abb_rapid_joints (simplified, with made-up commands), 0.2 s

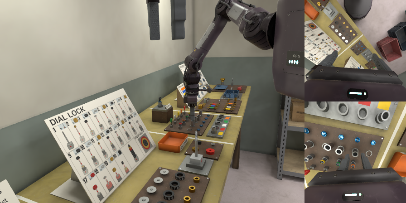R joints 29 118 -90 104 -30 12 112, 143 -604 54, 0 1 -100, 48 88 1, 36. L joints 147 -10 -135 63 -77 73 147, 512 -5 476, 0 0 -100, 0 100 0, 110. Torso joints 797. Base. Camera 674 413 471, -28 -92 -27, -95 31 -6
T_ROB_R: MoveAbsJ [29.1,117.8,-90.2,103.9,-29.5,12.4,111.7], v10, fine, tool0;
T_ROB_R: g_MoveTo 35.6;
T_ROB_L: MoveAbsJ [146.9,-10.4,-134.8,62.9,-77.1,73.2,147.2], v10, fine, tool0;
T_ROB_L: g_MoveTo 110.0;
Set_torso [796.7];
Set_base [0.0,0.0,0.0];

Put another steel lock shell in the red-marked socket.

T_ROB_R: MoveAbsJ [29.1,117.2,-90.6,103.6,-29.1,12.1,111.7], v30, fine, tool0;
T_ROB_L: MoveAbsJ [146.9,-10.5,-134.9,62.8,-77.1,73.3,147.2], v10, fine, tool0;
Set_base [0.1,0.1,0.0];
